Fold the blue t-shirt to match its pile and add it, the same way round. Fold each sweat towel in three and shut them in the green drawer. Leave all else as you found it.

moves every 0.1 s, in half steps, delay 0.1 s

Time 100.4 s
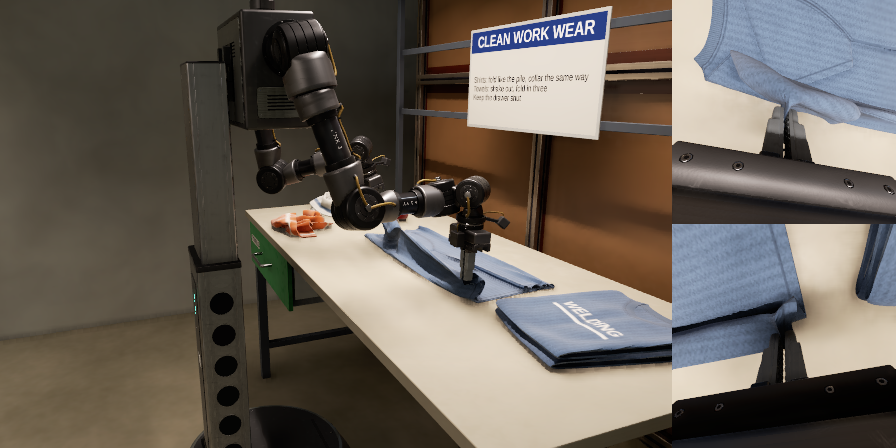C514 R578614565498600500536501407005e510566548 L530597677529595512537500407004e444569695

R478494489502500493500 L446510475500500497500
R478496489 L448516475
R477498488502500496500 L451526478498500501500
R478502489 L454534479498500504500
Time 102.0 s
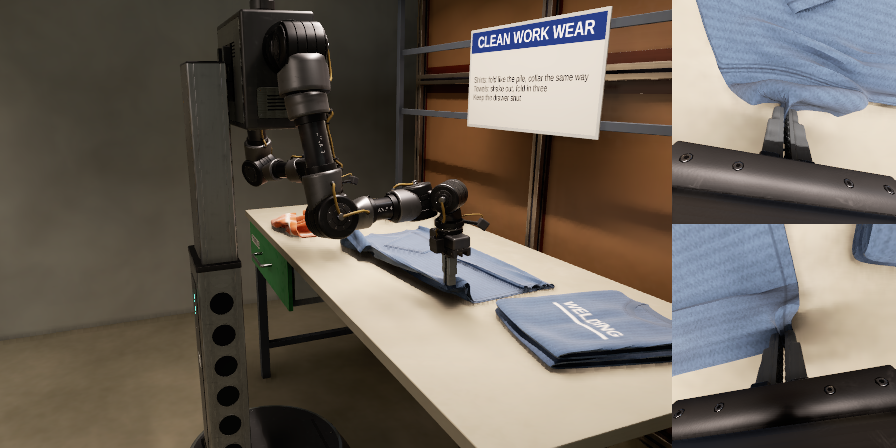C514 R567616559505600502536500407005e496569543 L505610665528595511537500407004e431565711

L500498500
hold
hold
L500500500
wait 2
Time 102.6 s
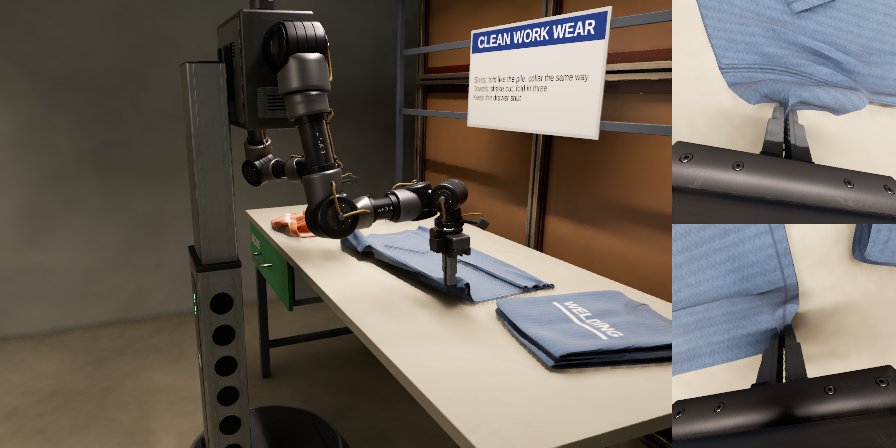C514 R567615559505600502536500407005e496569543 L505610665528595511537500407004e431565710

R493504498 L492506496498502501500
R485510494500500497500 L481516493500502503500
R478514492501500494500 L473520489500500503500
R477514491502500493500 L471520487500500503500
R478512492502500493500 L471518487
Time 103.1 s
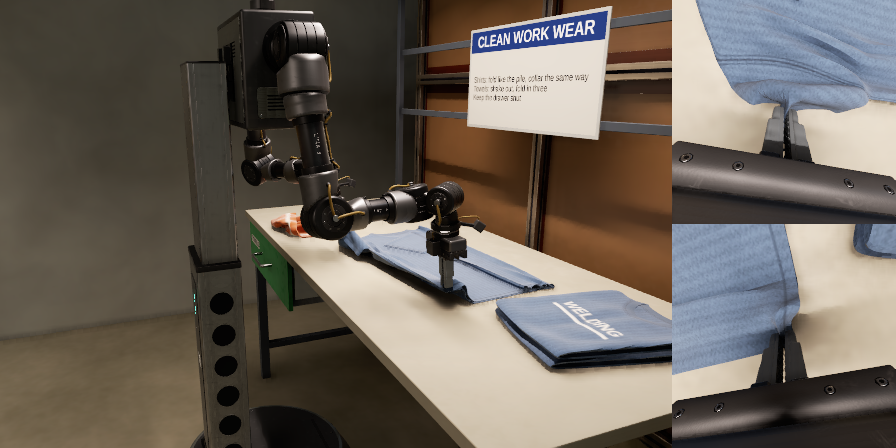C514 R565617558506600503537500407005e492569544 L502612664526596511536500407004e431565712

R477514491 L471518487498500504500
R478514489501500494500 L473518489
R478514489501500494500 L471520487
R478514492502500496500 L471520487498500501500
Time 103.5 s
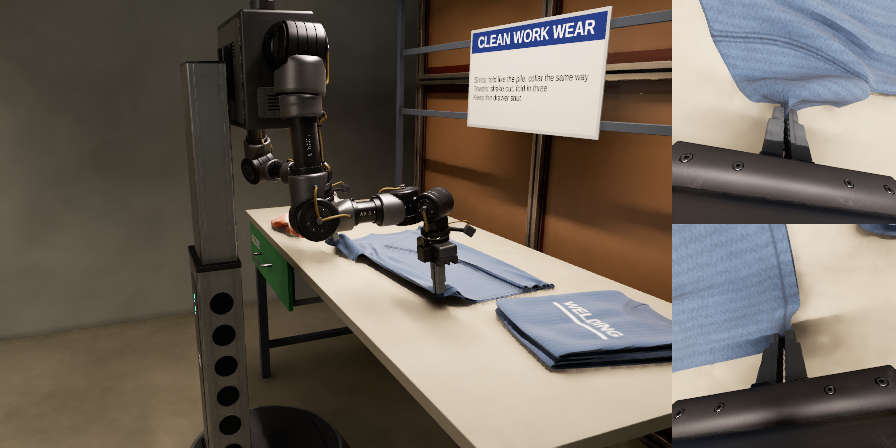C514 R561620557510599504537500407005e484571549 L497616662525596510536500407004e430564714

R478514492502500496500 L473518489498500504500
R484512493 L480514491
hold
R499502498499500498500
